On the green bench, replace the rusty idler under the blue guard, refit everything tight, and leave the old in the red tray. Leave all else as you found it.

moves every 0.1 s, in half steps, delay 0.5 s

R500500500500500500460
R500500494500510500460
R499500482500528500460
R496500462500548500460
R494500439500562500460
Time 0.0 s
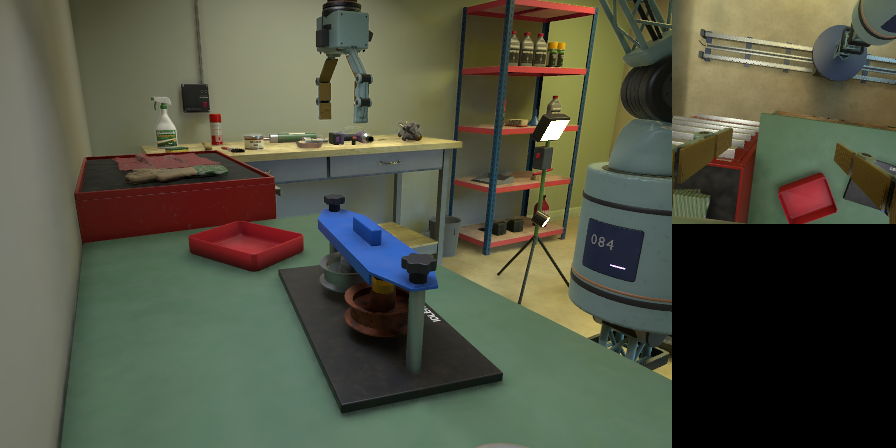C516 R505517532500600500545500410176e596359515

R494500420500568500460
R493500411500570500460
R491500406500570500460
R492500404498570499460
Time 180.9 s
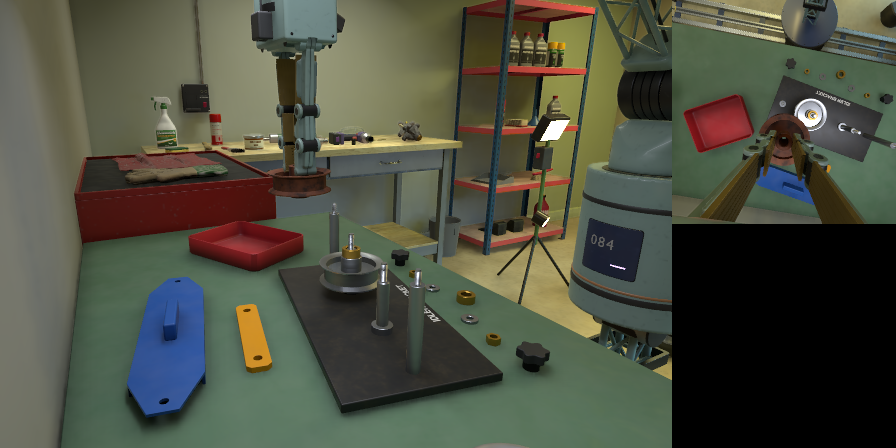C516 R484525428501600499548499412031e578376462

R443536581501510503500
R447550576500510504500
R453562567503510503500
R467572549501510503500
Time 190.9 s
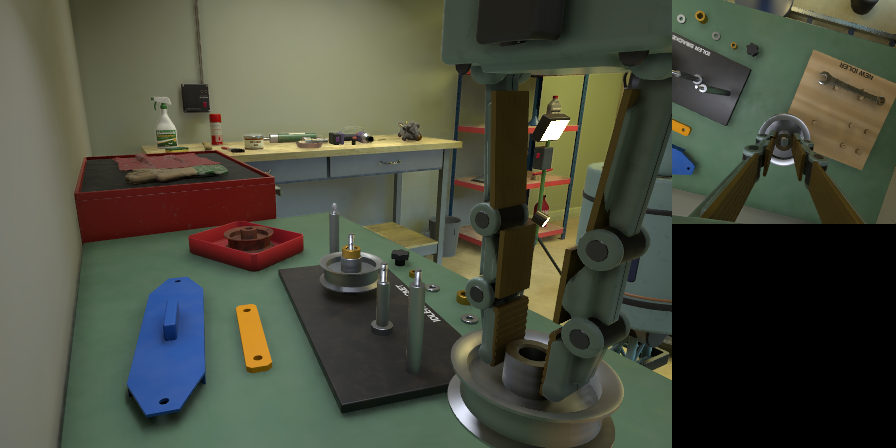C516 R531535313500600500555500417031e597403396

R476494611
R475496613
R476496611
R476498611
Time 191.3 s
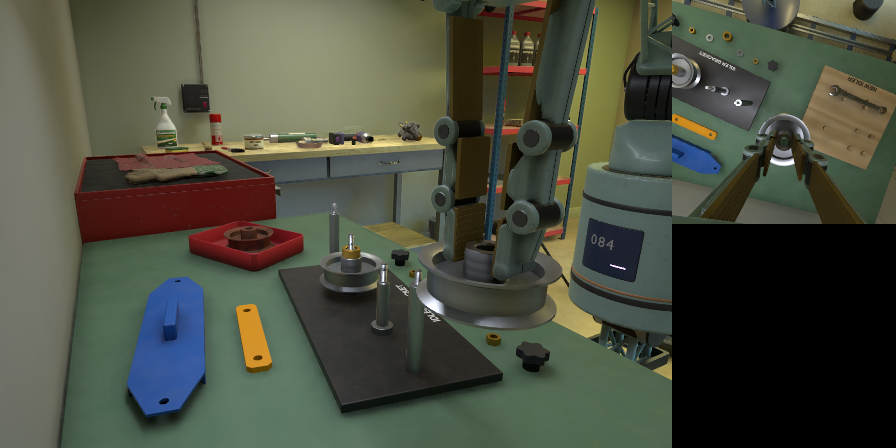C516 R527526330500600499555499417031e599390408

R474500610
R477506609
R480524591
R485540569
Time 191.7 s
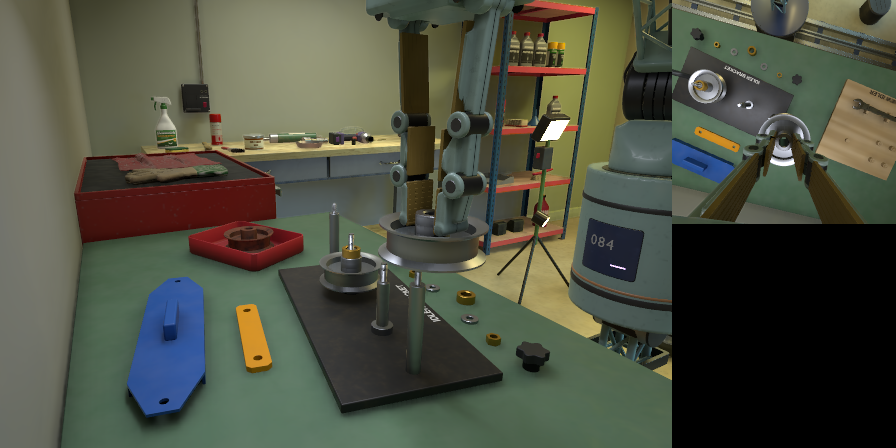C516 R523525351500600498555499417031e597381422

R491546537
R496534516
R501516503
hold
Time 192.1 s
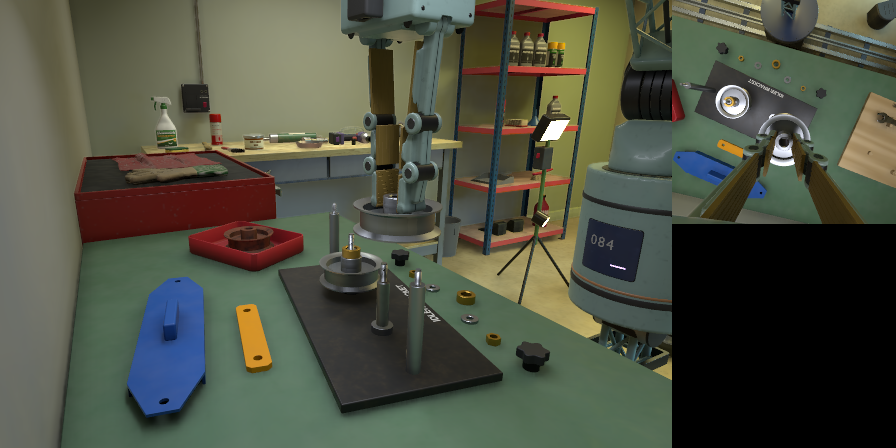C516 R517527376500600498555499417031e595375435

hold
hold
R501500498
R501504498
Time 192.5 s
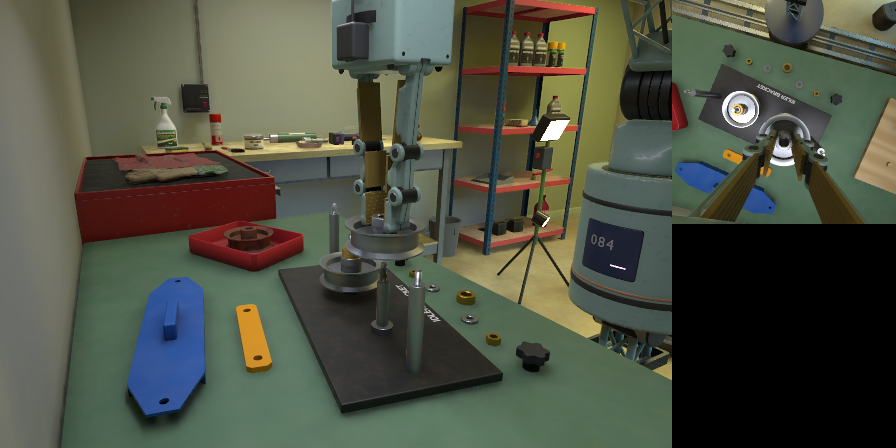C516 R515535384501600499555499416031e591377437

R498512499
R500518500
R500528500
R500538500
R500546500
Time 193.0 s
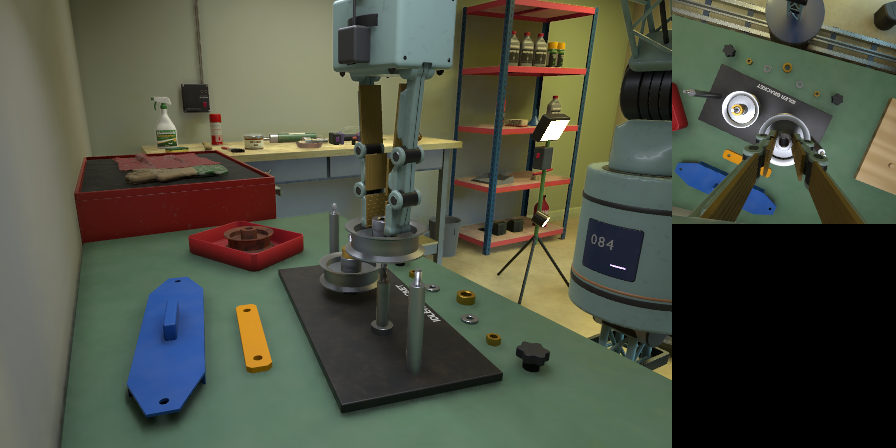C516 R516536383500600500555500417031e591377437

R500548500
R502550501
R500548500
R500540500
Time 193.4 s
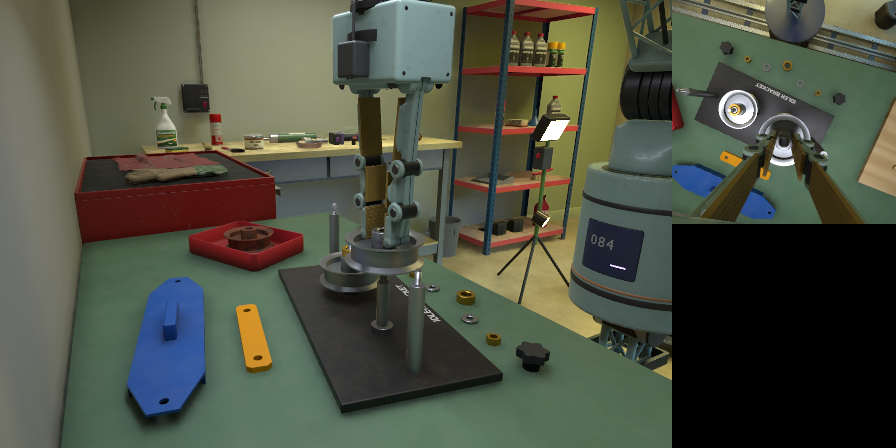C516 R516540383500600500555500417031e589379435

R500530500
R500520500
R500510500
hold
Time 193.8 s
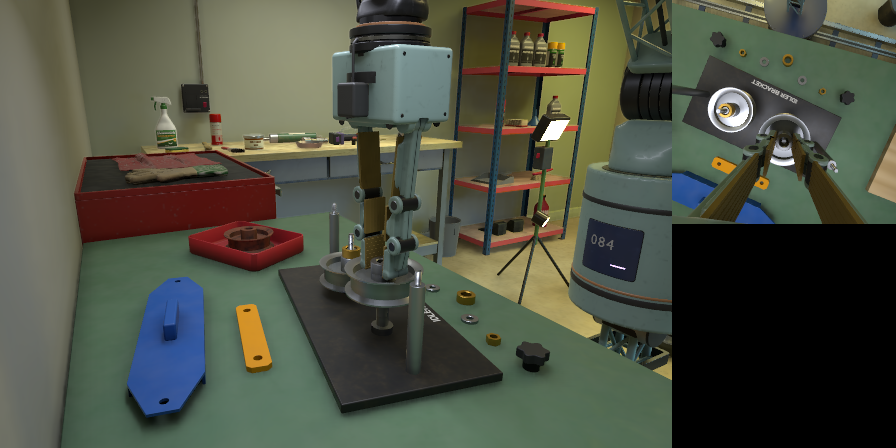C516 R515551383500600500555500417031e585384432

hold
R500502500500500500512
hold
hold
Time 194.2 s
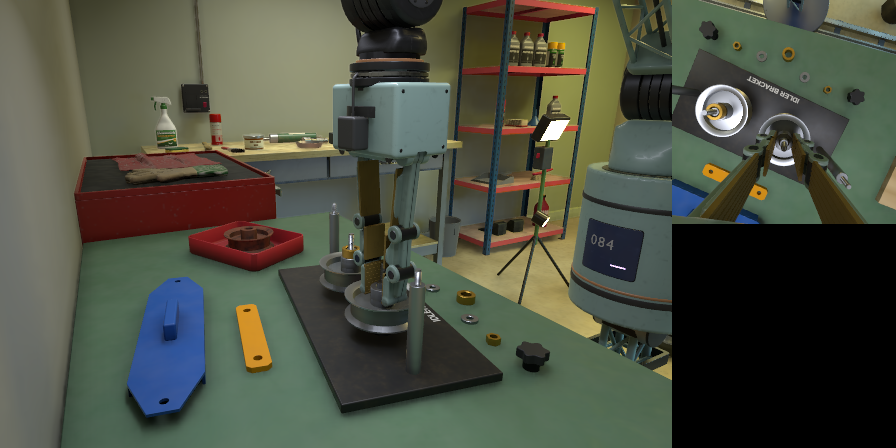C516 R516559383500600500555500417031e581388430

R502500501
R502498501
R500490500
R500478500
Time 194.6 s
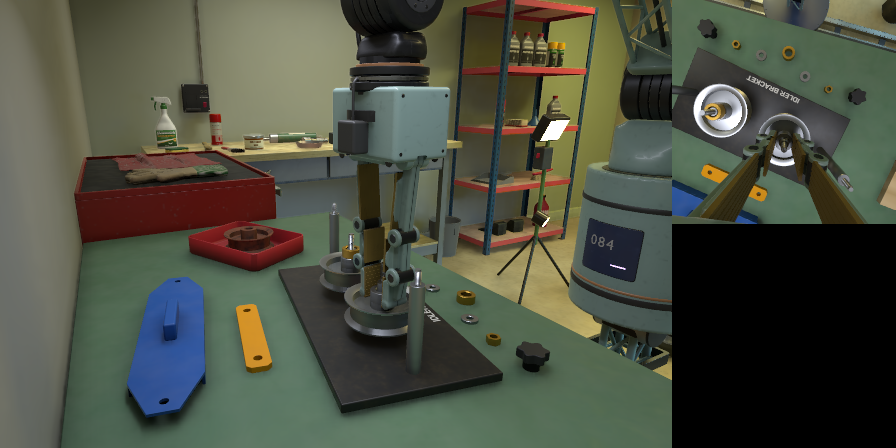C516 R515559383500600500555500416032e581389430

R500460500
R503450503
R520458515
R541474532500498500500
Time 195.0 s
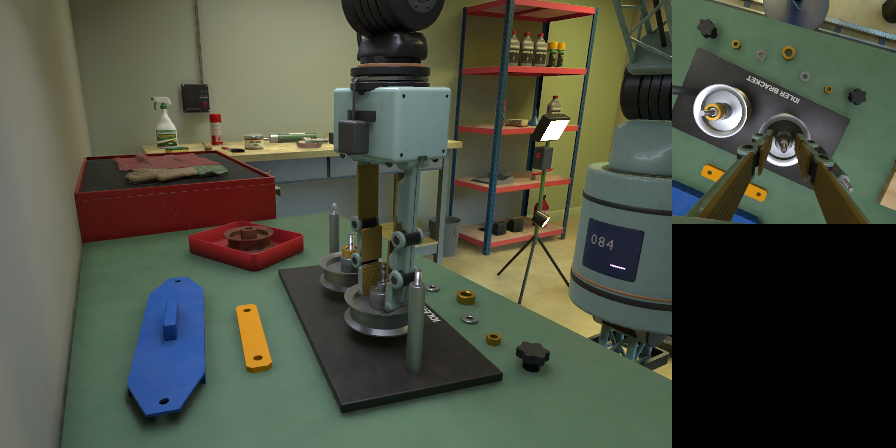C516 R516559383500600500555500416043e581388430

R564490550500496500500
R580498563501494498500
R589508569501494498500
R589514569501494498500
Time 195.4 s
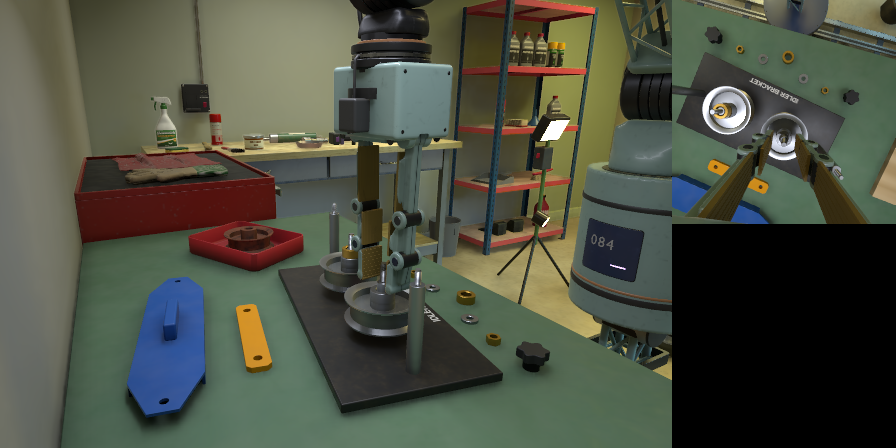C516 R516552383500600500555500417043e584384432

R587530568503494497500
R580544563503494497500
R564562550503496497500
R546568536502496496500
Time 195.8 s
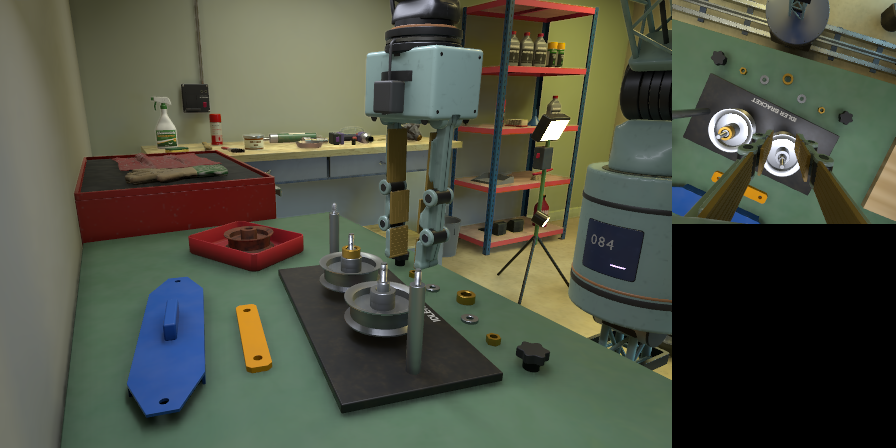C516 R528549393499600499557500418043e592375438

R523562518502496496500
R510542508502496496500
R503518503
hold
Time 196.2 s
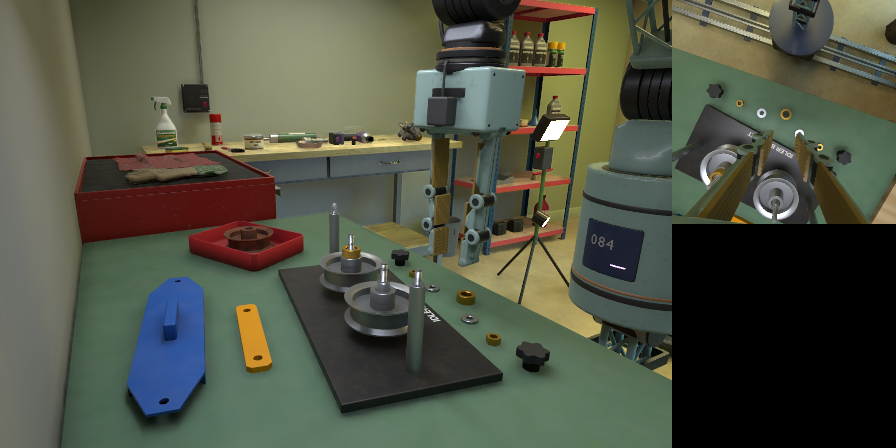C516 R544553405498600499560500420043e597370443

R500500500
hold
hold
hold
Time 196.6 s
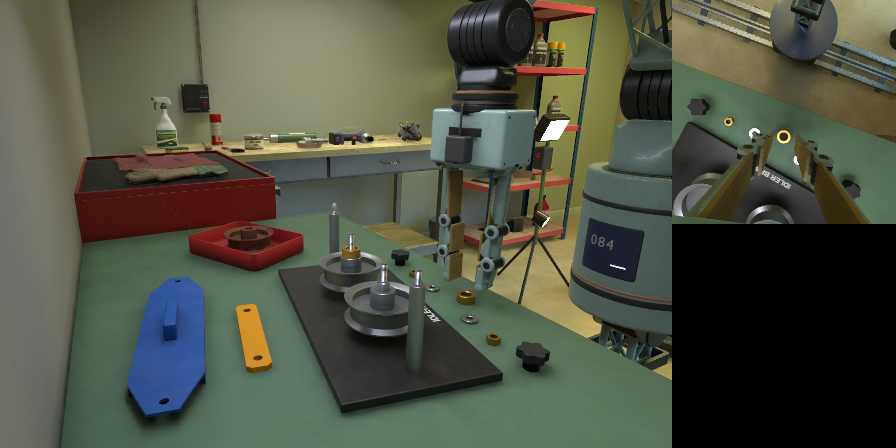C516 R552567412499600499563500422043e592374440

R500504500
R500512500
R500520500
R500526500
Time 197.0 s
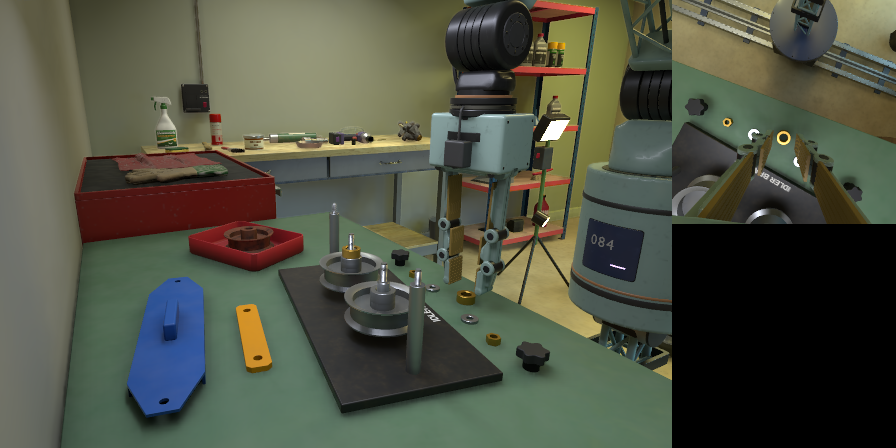C516 R552568412500600500563500422043e591375439

R499522502
R499516502
hold
hold
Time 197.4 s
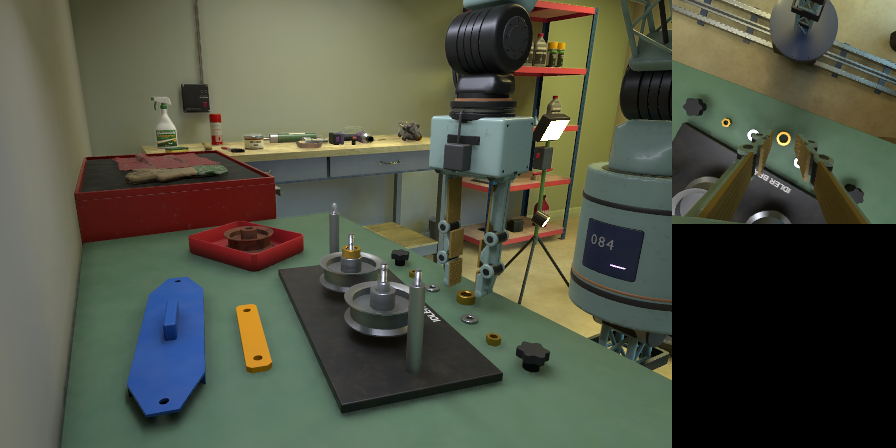C516 R552569412500600500563500422043e591376439

hold
R500500500500500500460
R500500500500500500460
R500500500500500500460
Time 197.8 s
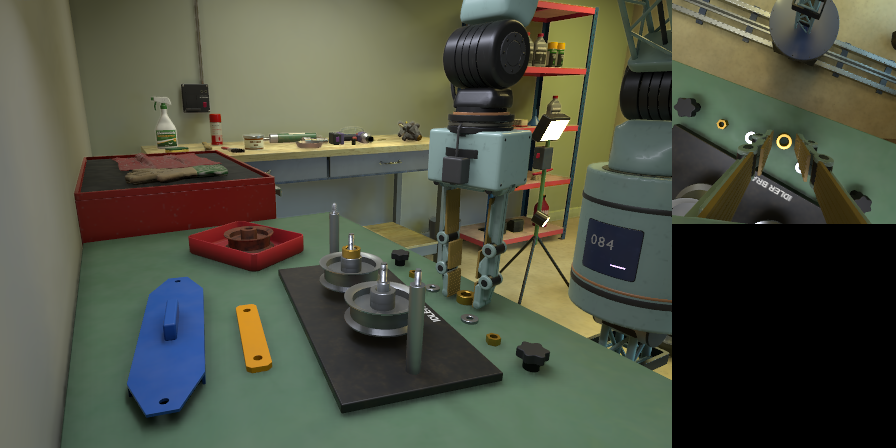C516 R552573412500600500563500423043e588379437

R500500500500500500463
hold
hold
hold
hold
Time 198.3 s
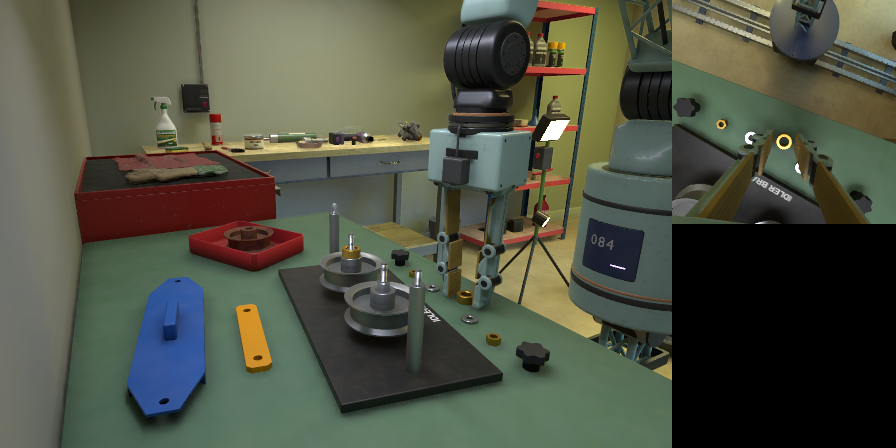C516 R552573412500600500563500422042e588379437

R500496500
R500488500
R499470497
R497446497
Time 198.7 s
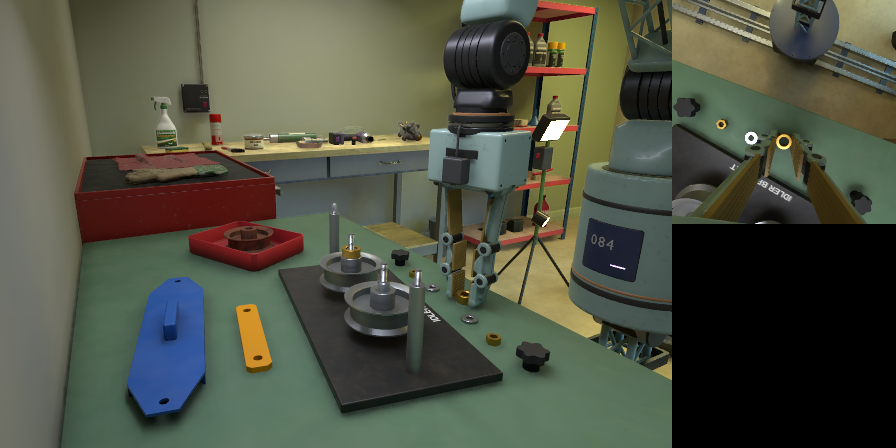C516 R552573412500600500563500422027e588379437

R489424491502498501500
R479410483502496501500
R463412470501494498500
R448420459501494498500
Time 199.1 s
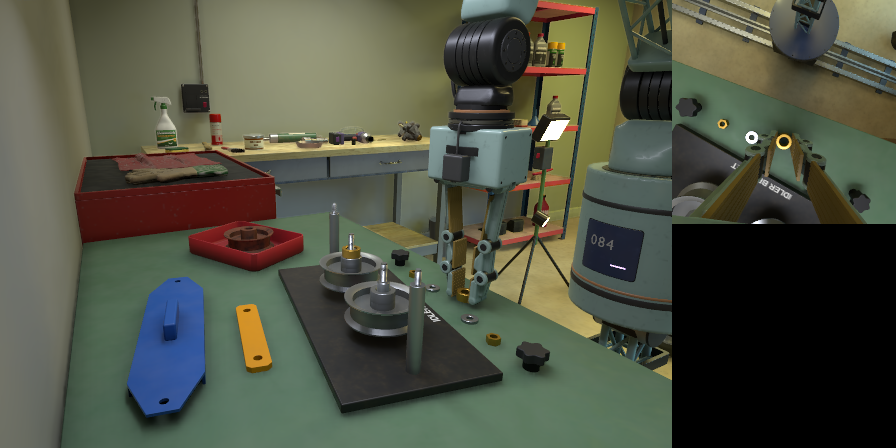C516 R552572412500600500563500422027e588378437

R432436449501496498500
R425454441500496500500
R419472434499496502500
R416484431499496502500
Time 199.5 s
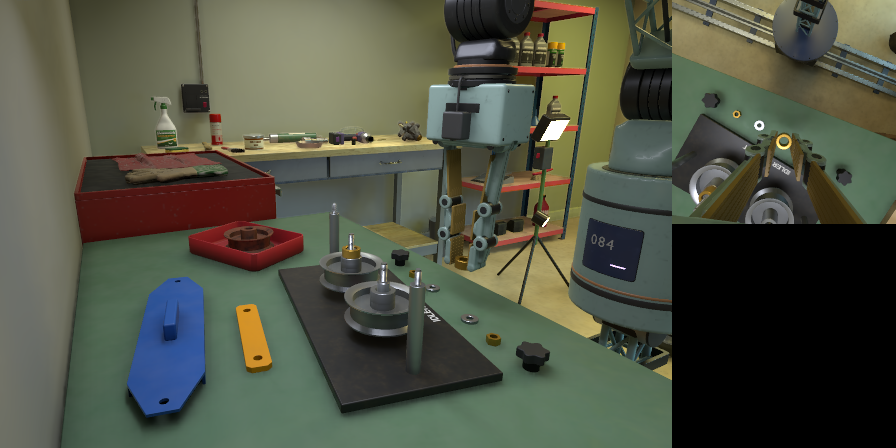C516 R549556409499600500565500424027e597370443

R419494434497494503500
R425504441497494503500
R441512454
R465518470498498504500
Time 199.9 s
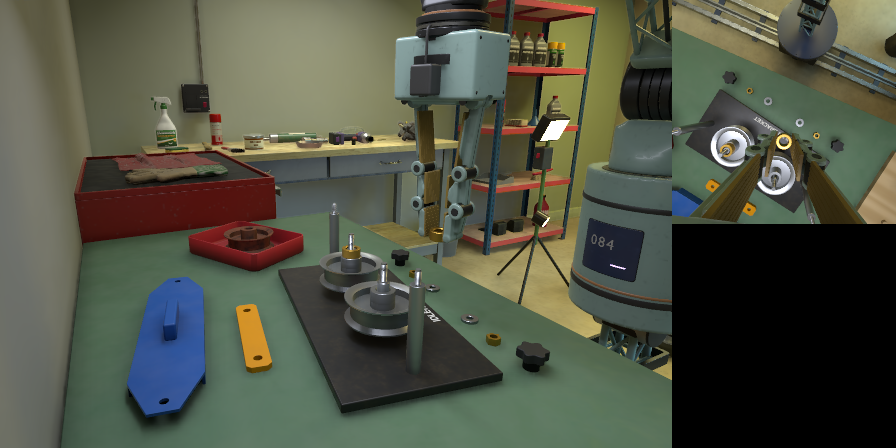C516 R535543399501600501567500426027e598369443

R485516485
R496508494497498503500
R498502499
hold
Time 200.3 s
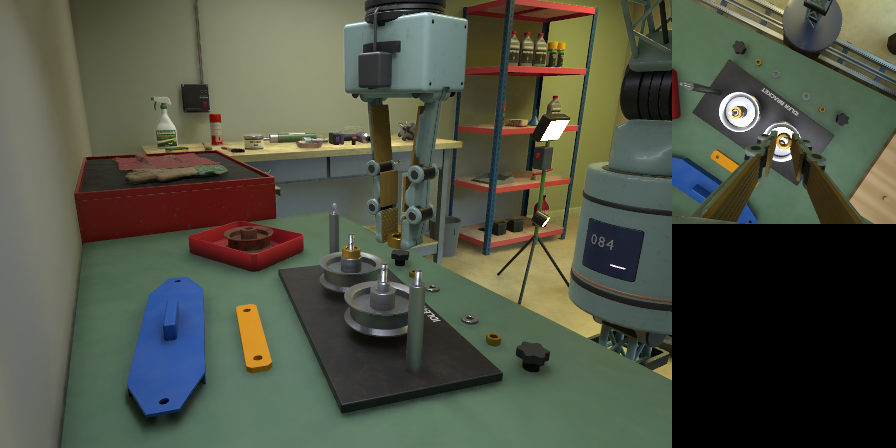C516 R519542386502600501570500428027e590377437

hold
R500504500
R500508500
R500516500
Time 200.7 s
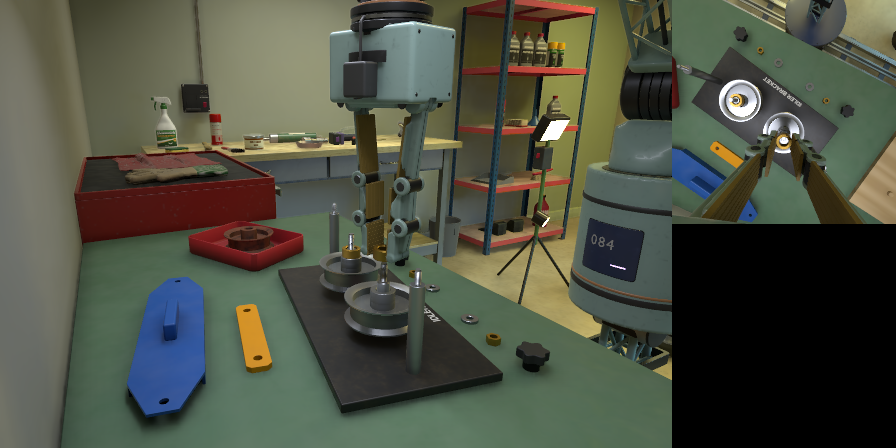C516 R516544383500600500571500429027e587381434

R502520501
R500526500
R500530500
R500530500
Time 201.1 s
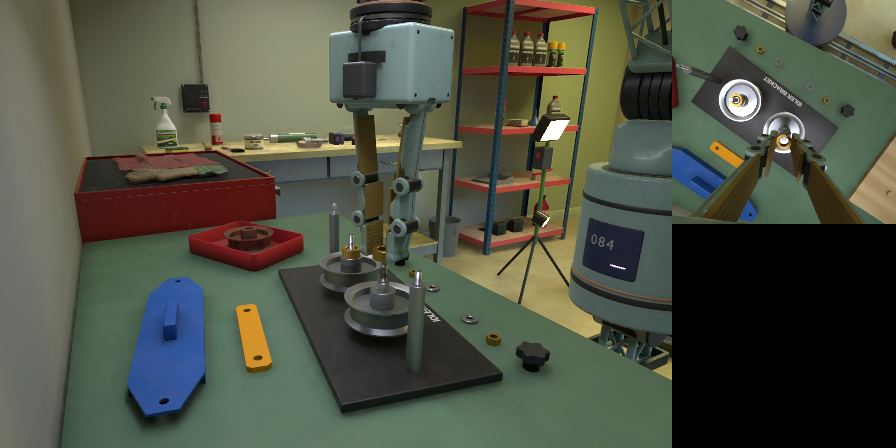C516 R515545383500600500571500429027e587381434

R500528500499500502500
R500520500
R500516500
hold
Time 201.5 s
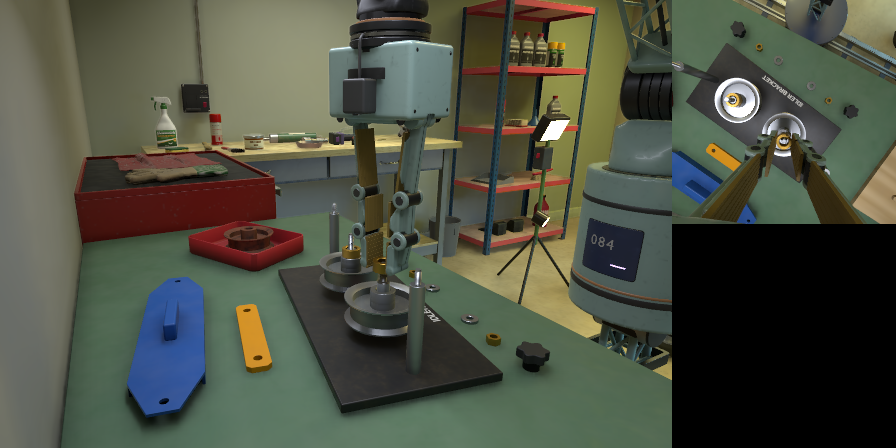C516 R516549383500600500571500429027e585383433

R500502500
hold
hold
R500502500500500500512
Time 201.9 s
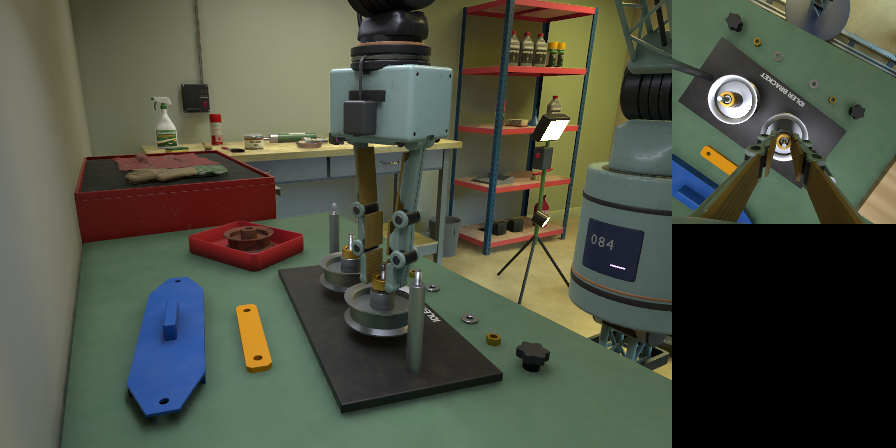C516 R516555383500600500571500429027e583386432

hold
hold
hold
hold
hold
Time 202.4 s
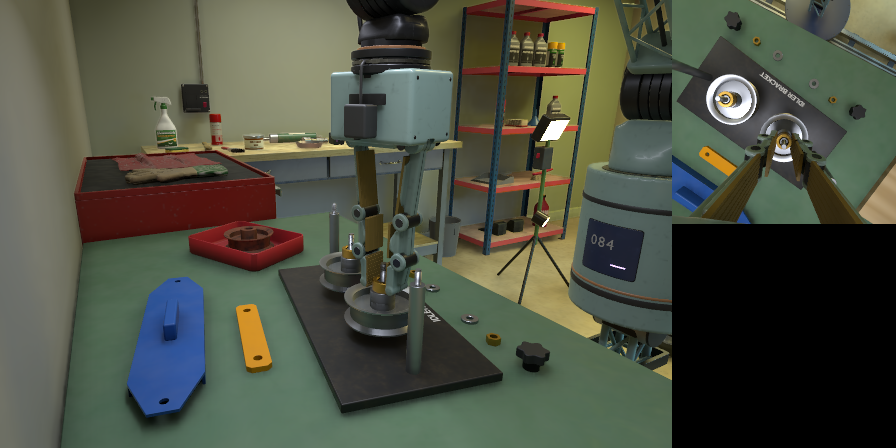C516 R516555383500600500571500429027e583386432

R498496499
R500490500
R500478500
R500464500
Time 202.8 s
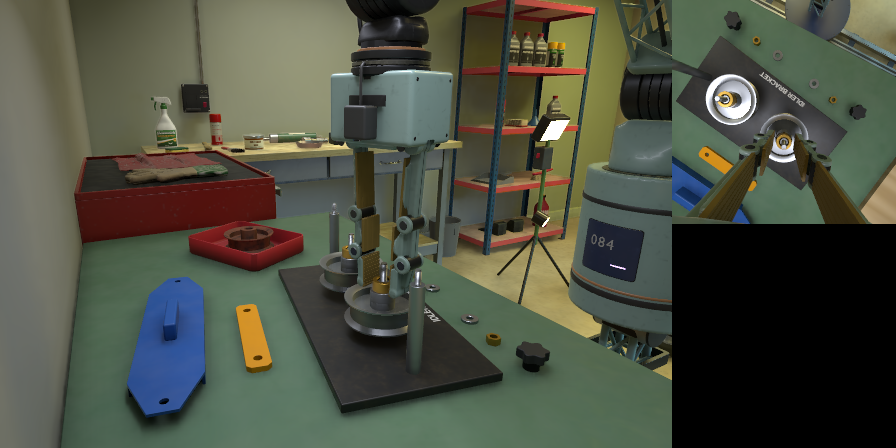C516 R516555383500600500571500429039e583386431

R491454501501494498505
R476448501501484498500
R447454502500472500500
R419466503500460500500
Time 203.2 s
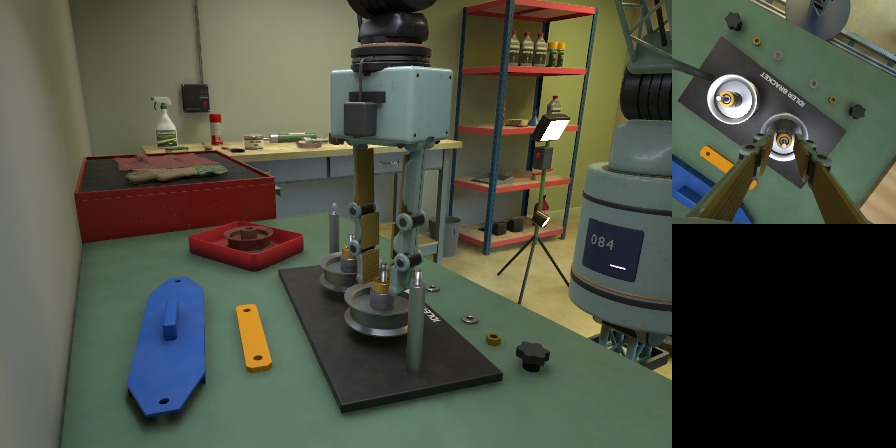C516 R516554383500600499571500429039e583386432

R396482505502454501500
R387496506500452500500
R392512506500450500500
R394534506499450502500
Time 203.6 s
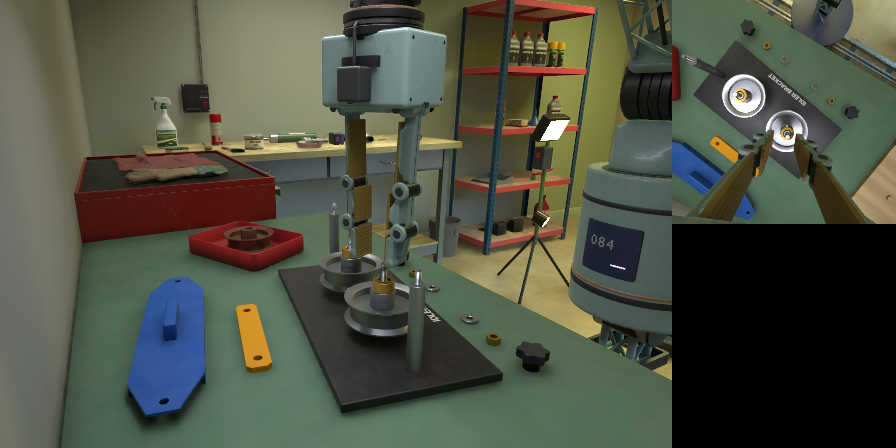C516 R512544383500600500576500435044e586382434

R408562503498450504500
R429584505498452504500
R451596504498452506500
R471598501500450506500
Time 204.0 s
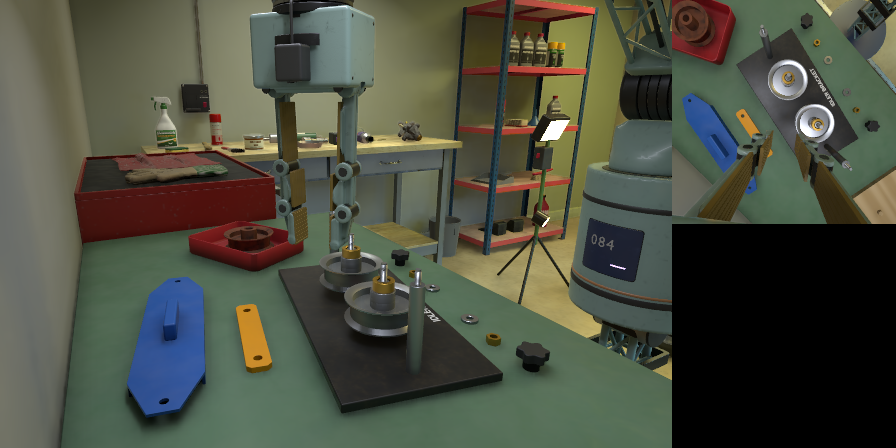C516 R492540384501600500593499463044e577389436

R487580501500456506500
R494558500498468504500
R499532502498480504500
hold
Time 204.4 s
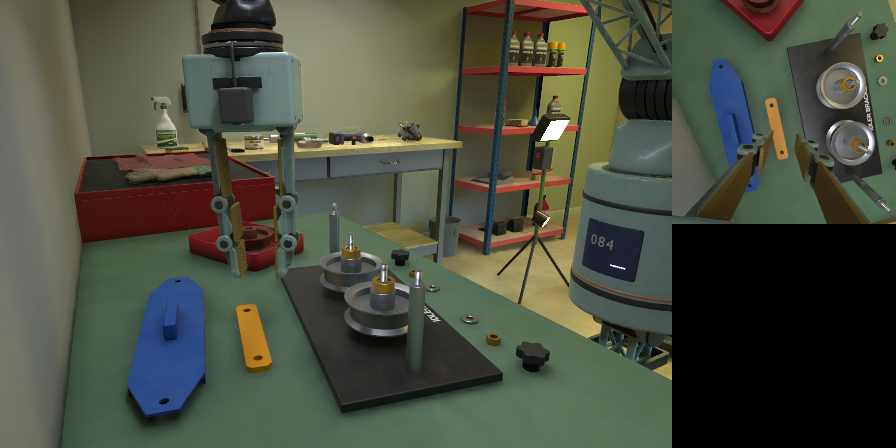C516 R475553385503600500600497498044e562406434

hold
hold
hold
R498510499
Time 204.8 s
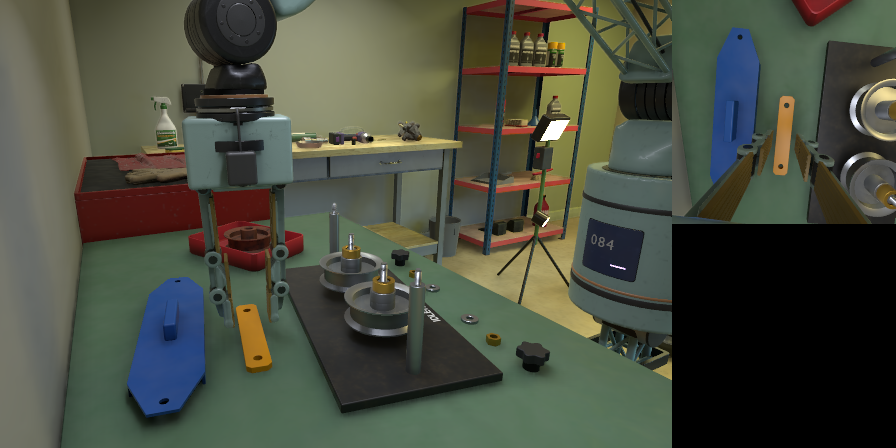C516 R472568385501600500597499526044e556416432

R500518500
R500526500
R500522500
R500514500
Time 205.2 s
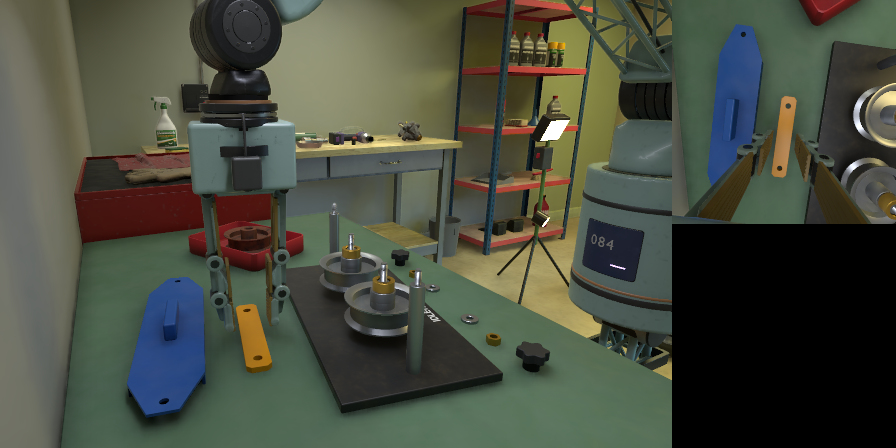C516 R472569385500600500596500528044e556416432

hold
hold
R500500500500500500460
R500500500500500500460
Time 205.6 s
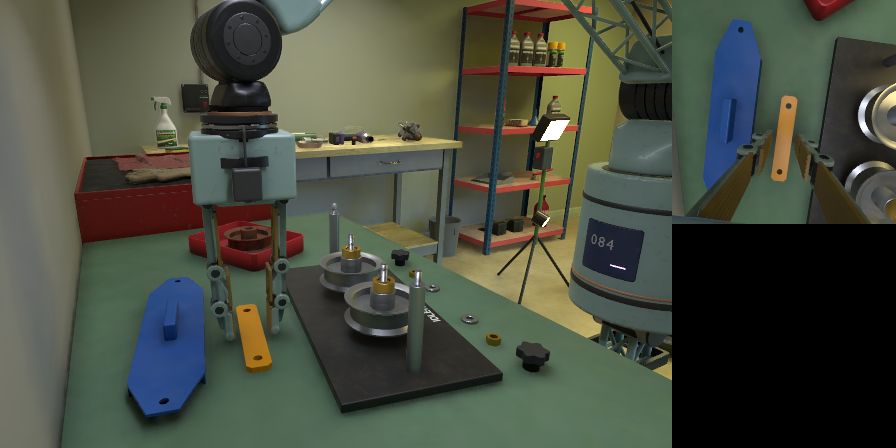C516 R472572385500600500596500528044e555418431

R500500500500500500460
R500500500500500500465
hold
hold
